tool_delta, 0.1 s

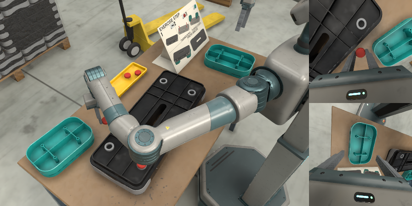R 497 842 1322, -18 94 -29, -49 -34 -80, 128. L -226 913 703, 0 100 0, -93 0 -36, 38. Base. Camera 1064, -1 75 66, 100 1 0

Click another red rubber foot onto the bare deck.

R500500500 L556516499500500500462 B500500500
